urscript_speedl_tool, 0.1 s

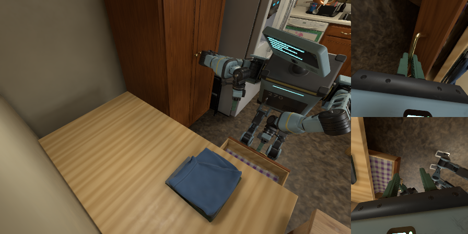R 346 699 823, -3 99 -14, 28 14 95, 49. L 495 914 635, -47 71 -52, -47 -70 -54, 10. Base. Camera 1644, -1 69 72, 100 2 0

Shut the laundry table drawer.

speedl(in_tool([0.000, 0.000, 0.000, 0.00, 0.00, 0.00]), a=5) # right
rq_move(141) # right
speedl(in_tool([-0.004, 0.063, 0.062, 0.00, 0.00, 0.00]), a=5) # left
rq_move(239) # left
set_base([0.000, 0.000, 0.00])
